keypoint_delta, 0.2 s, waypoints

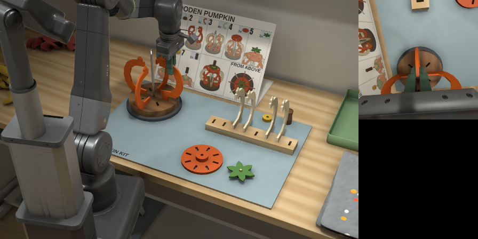R -45 959 1517, 0 100 0, -46 0 -89, 5. Camera 1137, -1 61 79, 100 2 0

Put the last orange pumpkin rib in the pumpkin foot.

R500505500497499496502499505
